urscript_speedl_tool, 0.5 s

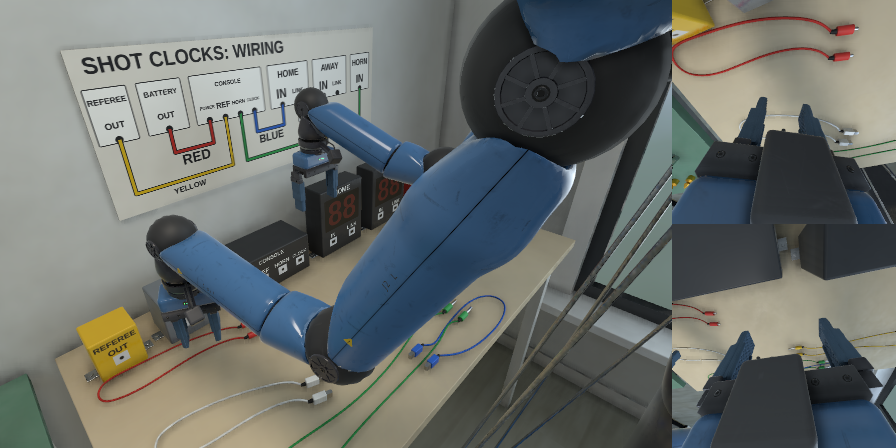R -58 403 846, 0 100 0, 71 0 71, 94. L -269 531 524, -1 100 6, 96 0 28, 47. Base. Camera 640, -1 49 87, 100 3 0

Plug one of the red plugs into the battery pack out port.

speedl(in_tool([0.000, 0.000, 0.000, 0.00, 0.00, 0.00]), a=5) # right
rq_move(0) # right
speedl(in_tool([0.070, 0.066, 0.022, -0.12, 0.13, 1.21]), a=5) # left
rq_move(171) # left
set_base([0.000, 0.000, 0.000])
